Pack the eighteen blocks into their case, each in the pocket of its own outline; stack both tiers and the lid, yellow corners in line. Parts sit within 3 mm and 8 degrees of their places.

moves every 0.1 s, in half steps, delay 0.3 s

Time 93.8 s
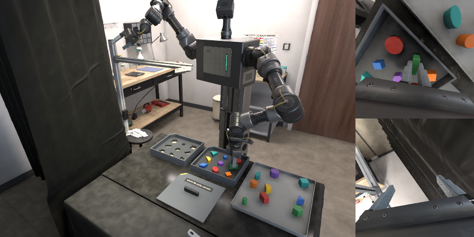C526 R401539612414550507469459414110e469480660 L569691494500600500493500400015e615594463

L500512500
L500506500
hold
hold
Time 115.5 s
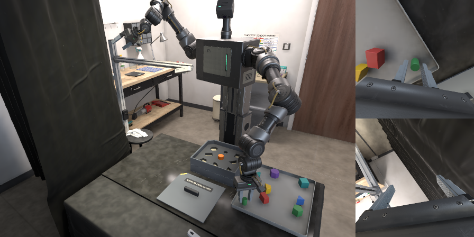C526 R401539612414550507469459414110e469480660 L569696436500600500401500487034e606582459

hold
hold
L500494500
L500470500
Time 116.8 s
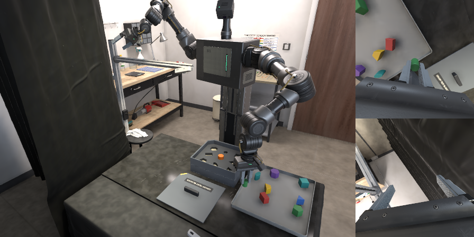C526 R401539612414550507469459414110e469480660 L569671442499600499401499486020e617566456

L490500620502498500500e474508499
L490500620e464510498
L492500617e450512499
L492502619500498500500
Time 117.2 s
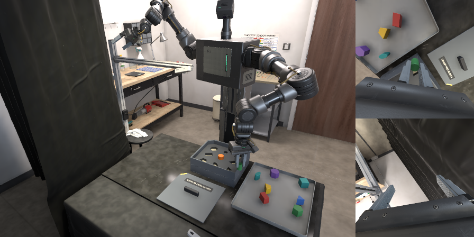C526 R401539612414550507469459414110e469480660 L567666464500600499401500485020e618565456

L492500619
L490500618502498500500
L490504618502498500500
L491510611
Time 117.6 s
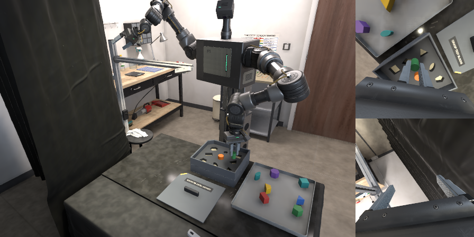C526 R402539612414550507469459414110e469481660 L565666487500600499401500483020e609568456

L493528591500498500500
L496544565
L499548534
L501542512
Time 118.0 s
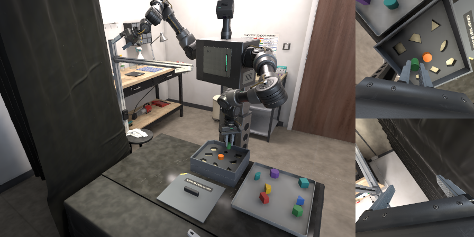C526 R401539612414550507469459414110e469480660 L564667510500600500402500482020e588575460

L500528500
L500520498e504508502
hold
hold
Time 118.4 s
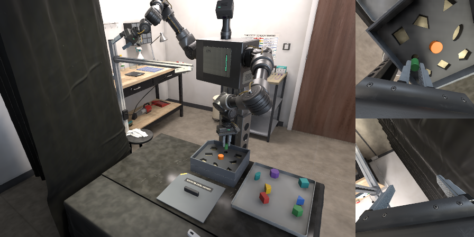C526 R401539612414550507469459414110e469481660 L563675519500600500402500481020e580585465

hold
L502500500
hold
hold
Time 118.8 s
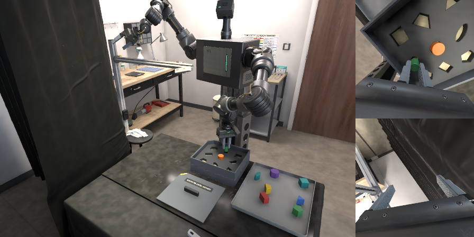C526 R401539612414550507469459414110e469480660 L563678519500600500402500481020e581586465

L500506498
L500514498
L500520498
L500520500
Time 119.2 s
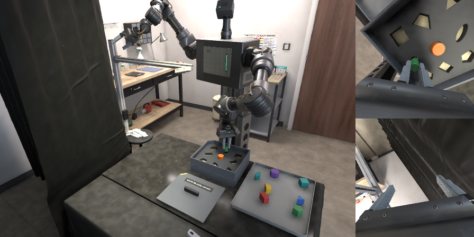C526 R402539612414550507469459414110e469480660 L563678519500600500402500481020e581586465

L500522500
L500522500
hold
L500504500
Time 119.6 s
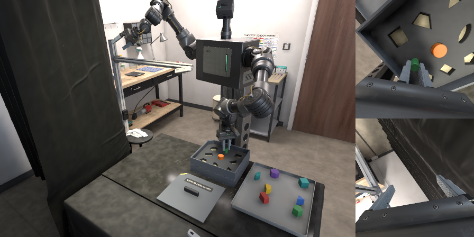C526 R401539612414550507469459414110e469480660 L563681519500600500402500481020e583588465

hold
hold
L500500500500500500511
hold
hold
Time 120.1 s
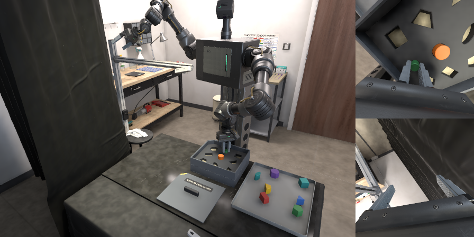C526 R401539612414550507469459414110e469480660 L563684518500600500402500481020e584590466

hold
L500496500
L500468500
L504440496500502500500
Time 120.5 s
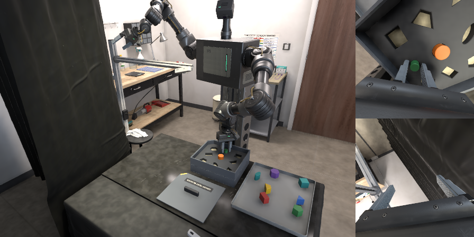C526 R401539612414550507469459414110e469480660 L563684518500600500402500481031e584590466

L519432468500508500500
L540444436500512498500
L557466410500516500500
L566486399500516500500
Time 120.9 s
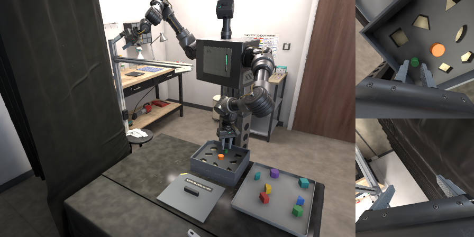C526 R401539612414550507469459414110e469480660 L563677518499600500402499482031e582586465

L570498395500516500500e659462486
L566500397500516500505e645462500
L564500397500518500500e636462509
L564500397500518500500
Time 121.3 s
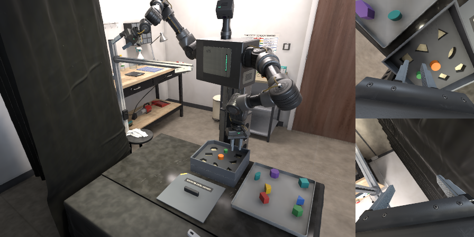C526 R402539612414550507469459414110e469480660 L575671500500600500400500493031e605576457

L564504397500518500500
L564510395498518500500
L562524397498518500500
L559536406500516500500
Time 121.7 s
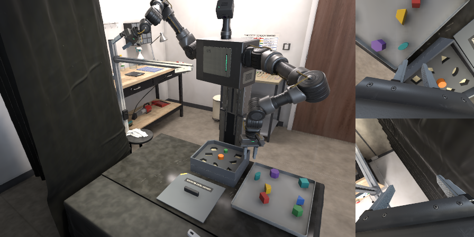C526 R401539612414550507469459414110e469480660 L587671479500600501400500504036e632569458

L549554423500514500500
L535564444498510500500
L519560470498506500500e481522496
L509546487e479514494
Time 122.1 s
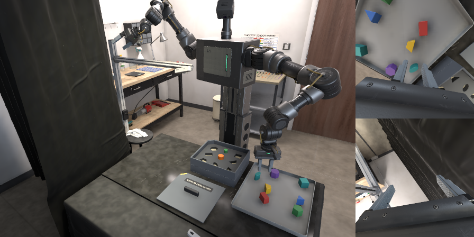C526 R402539612414550507469459414110e469480660 L599676460500600501401500516036e646567463

L502530498e483512496
L500520502
L500510502
hold
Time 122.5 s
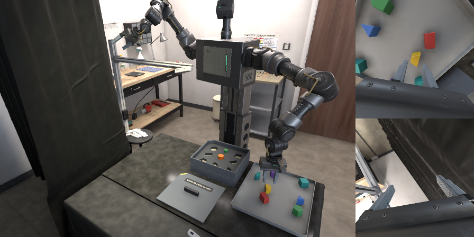C526 R401539612414550507469459414110e469480661 L603687454500600500402500519036e643571462

hold
L498500500
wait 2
L500518500
L498536500
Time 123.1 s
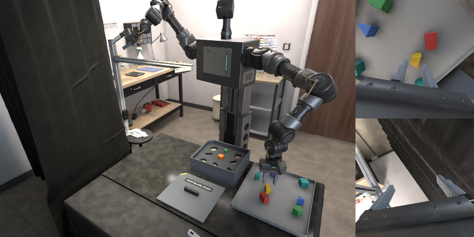C526 R401539612414550507469459414110e469480660 L603689454500600500402500519036e642572462

L498538500
L500526498
L500512500
hold
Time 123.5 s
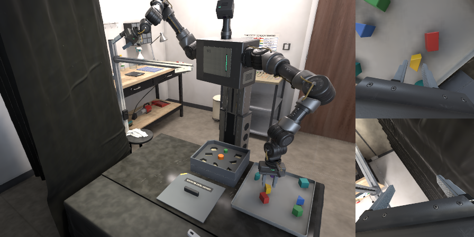C526 R402539612414550507469459414110e469480660 L603694454500600500402500519036e640574462

hold
L502500500500500500464
hold
L500500500
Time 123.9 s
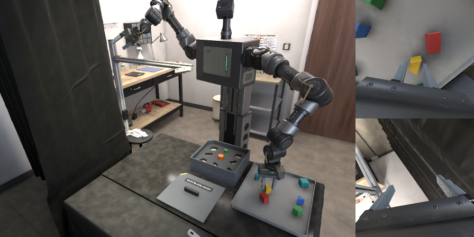C526 R401539612414550507469459414110e469480660 L603696454500600500402500519036e639576462

hold
hold
hold
L500494500
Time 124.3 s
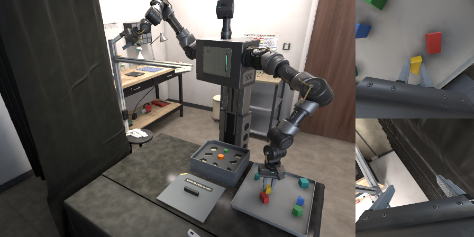C526 R401539612414550507469459414110e469480660 L603696454500600500402500519023e639576462

L500470500
L500442500
L498422502500512500500
L495418509500526500500
L488424517500536500500
